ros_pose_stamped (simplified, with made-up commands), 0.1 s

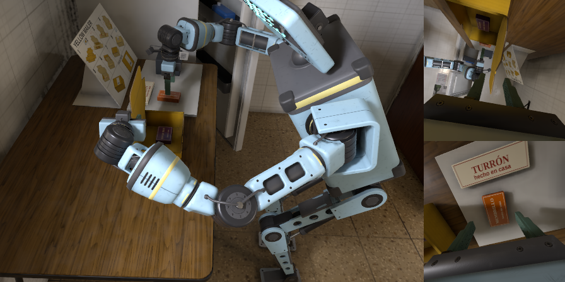R 577 -254 830, 0 0 -100, -8 -100 0, 88. L 646 166 974, 4 -94 -35, 100 4 0, 40. Base. Camera 447 940 1577, -4 -76 -65, -100 -2 8
right_pose: {position: {x: 0.5773, y: -0.2543, z: 0.8304}, orientation: {x: -0.999, y: 0.038, z: 0.000, w: 0.002}}
right_gripper: {position: 0.0882}
left_pose: {position: {x: 0.6457, y: 0.1661, z: 0.9742}, orientation: {x: 0.568, y: 0.593, z: -0.394, w: 0.413}}
left_gripper: {position: 0.0399}
base: {forward: 0.0000, left: 0.0000, turn_left: 0.000}

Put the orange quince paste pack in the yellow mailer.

right_pose: {position: {x: 0.5786, y: -0.2650, z: 0.8291}, orientation: {x: -0.999, y: 0.042, z: -0.001, w: 0.001}}
left_pose: {position: {x: 0.6457, y: 0.1661, z: 0.9744}, orientation: {x: 0.568, y: 0.593, z: -0.394, w: 0.413}}
base: {forward: -0.0001, left: 0.0002, turn_left: 0.000}
